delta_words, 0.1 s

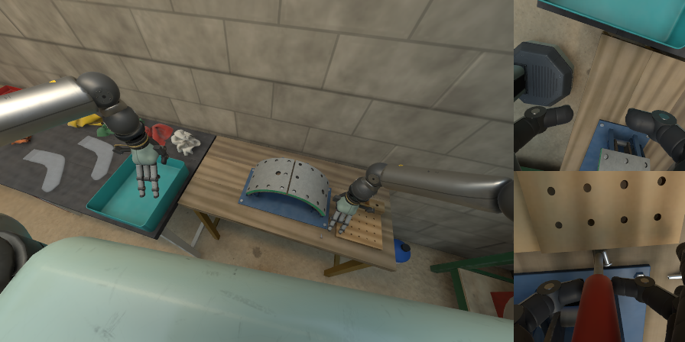R 354 790 307, -4 100 1, -30 0 -95, 19, tips 0 -21 129, 23 79 145, 0 16 131, -23 84 143. L -341 554 374, 1 100 0, 7 0 100, 45, tips 0 33 129, 23 -103 129, 0 -31 131, -23 -102 130. Base. Head 10 56. Camera 1649, 0 83 56, 100 0 0

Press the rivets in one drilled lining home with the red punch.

R right 0 close 15t500504498i500500500m500491495r500505497 L right 0 close 1t500500500i500500500m500499501r500500500 B500500500
